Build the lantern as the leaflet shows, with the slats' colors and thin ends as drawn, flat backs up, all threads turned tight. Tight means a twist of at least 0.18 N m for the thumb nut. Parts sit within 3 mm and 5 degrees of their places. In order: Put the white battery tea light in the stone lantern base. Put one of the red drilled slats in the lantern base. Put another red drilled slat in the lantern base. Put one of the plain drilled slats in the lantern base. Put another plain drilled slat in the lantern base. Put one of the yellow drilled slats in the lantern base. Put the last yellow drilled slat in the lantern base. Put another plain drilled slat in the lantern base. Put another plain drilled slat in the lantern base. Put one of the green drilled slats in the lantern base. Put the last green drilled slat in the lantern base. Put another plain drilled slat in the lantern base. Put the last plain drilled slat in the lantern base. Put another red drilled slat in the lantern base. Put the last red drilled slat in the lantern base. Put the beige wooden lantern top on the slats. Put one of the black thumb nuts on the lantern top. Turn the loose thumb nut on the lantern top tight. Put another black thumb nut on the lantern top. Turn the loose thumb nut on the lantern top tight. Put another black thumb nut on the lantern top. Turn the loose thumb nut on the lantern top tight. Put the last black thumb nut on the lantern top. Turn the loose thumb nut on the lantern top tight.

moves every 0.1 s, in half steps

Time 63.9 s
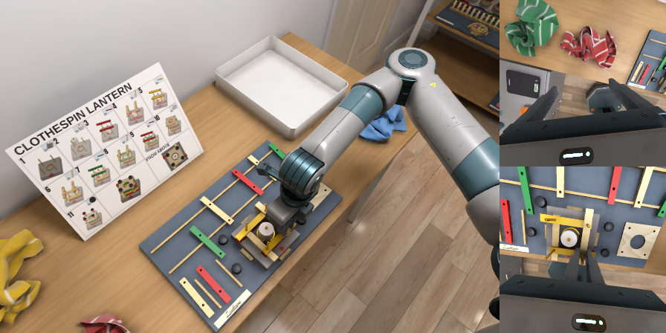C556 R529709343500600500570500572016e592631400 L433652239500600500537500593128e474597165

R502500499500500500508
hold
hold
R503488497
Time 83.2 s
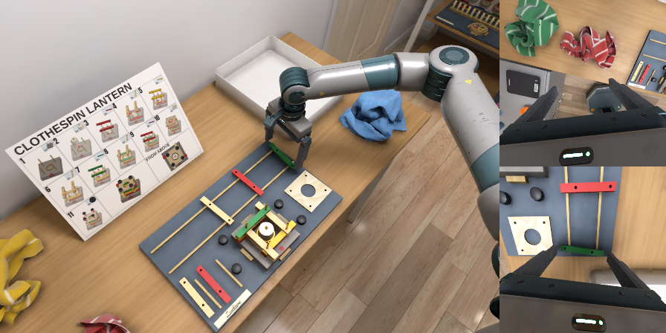C556 R532715407500600500439500579125e616631403 L433652239500600500537500593128e474597165

hold
R500496497
R500496497
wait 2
R500506497
R500514497
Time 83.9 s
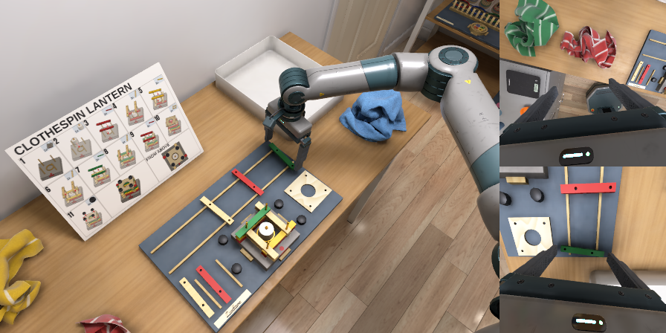C556 R531715407500600500439500579125e616631403 L433652239500600500537500593128e474597165

R502522499
R503522497
R503516497
R500508497500500500460
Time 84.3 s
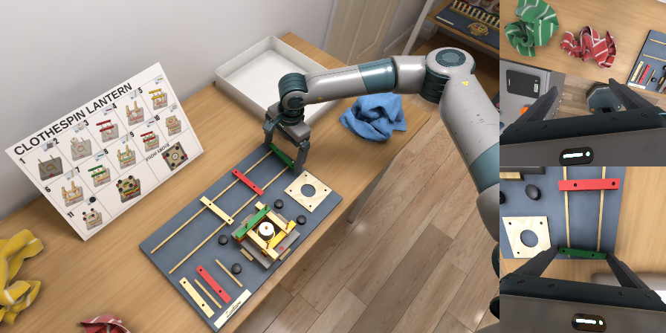C556 R532719407500600500439500579125e615633403 L433652240500600500537500593128e474597165

R500502497500500500460
R500498497500500500460
R500498497500500500490
R500498497500500500490
R500488497500500500490
R501472494500502500500
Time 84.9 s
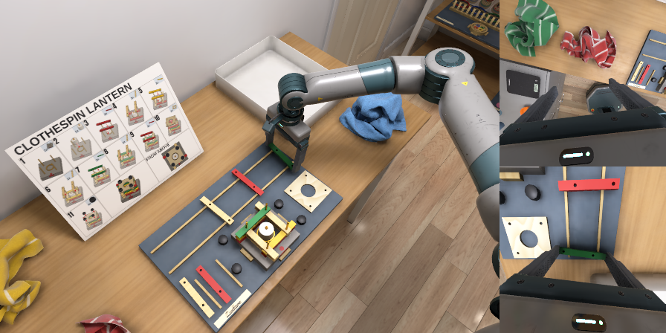C556 R531719407500600500439500579114e615633403 L433652239500600500537500593128e474597165

R499428477501512502500
R498388453501528502500
R493366410500550500500
R491374375499572498500e475458497
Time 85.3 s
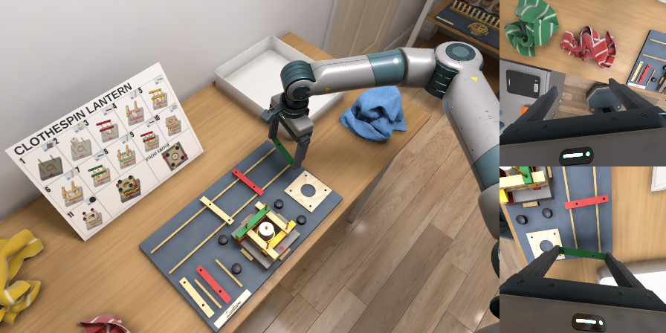C556 R531701398499600500455499589114e617629403 L433652239500600500537500593128e474597165

R489412351499584498500
R488452344499590498500
R489482341499592498500
R489494341499592498500
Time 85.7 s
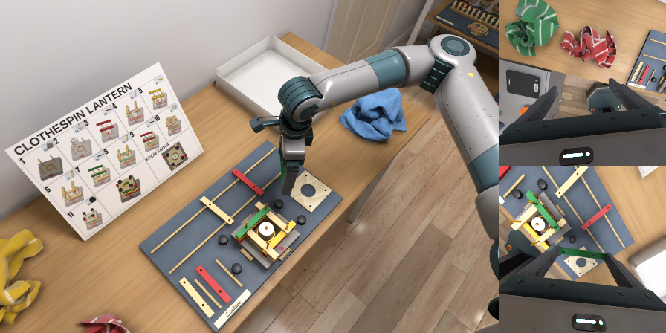C556 R528693373499600501505499600114e610624403 L433652239500600500537500593128e474597165

R489498341499592498500
R489498341497592500500
R489500351497584500500e399486477
R490500368498576501500
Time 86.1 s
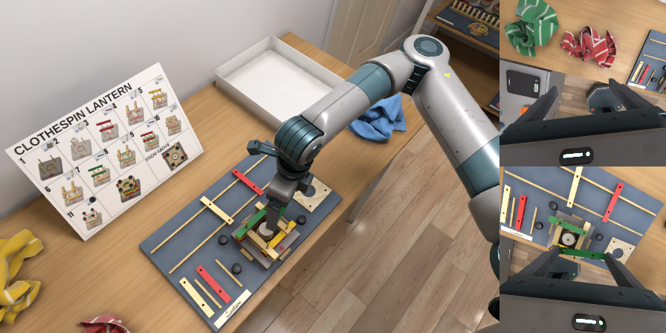C556 R526693347500600501554499584114e595623400 L433652239500600500537500593128e474597165

R492502405500554500500
R497506443500532500500
R501508476497514500500
R502508493
